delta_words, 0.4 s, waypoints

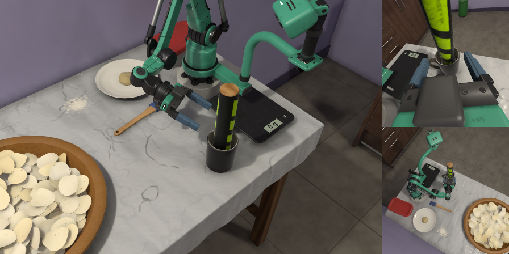R 50 695 709, 86 34 -37, -39 0 -92, 70. Camera 850, 3 72 69, 100 -4 0

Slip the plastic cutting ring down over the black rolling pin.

R left 10 up 10 away 4 tipaway 0 open 1
